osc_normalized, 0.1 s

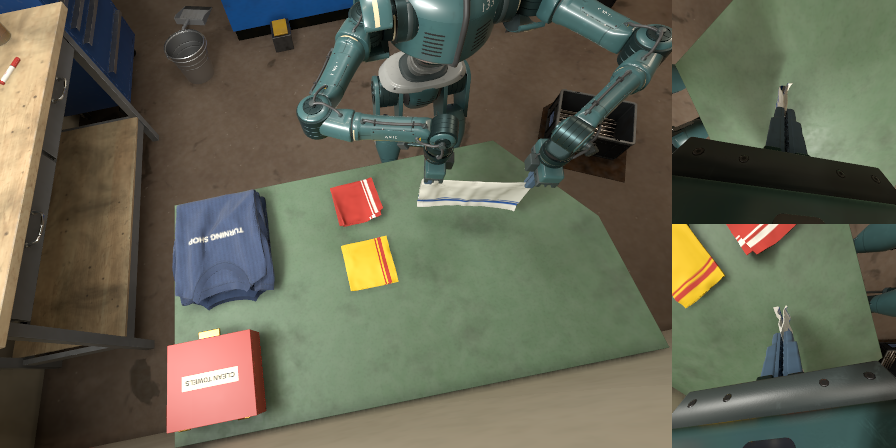R 431 -130 989, 0 1 -100, -96 29 0, 2. L 501 128 991, 0 1 -100, 96 -28 0, 2. Base. Camera 875 -401 1843, -39 -1 -92, 17 98 -8

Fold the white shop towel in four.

[0.066, 0.005, 0.000, 0.009, -0.023, 0.103, 1.00, -0.031, 0.007, -0.001, -0.003, -0.020, 0.106, 1.00, 0.000, 0.000, 0.000]
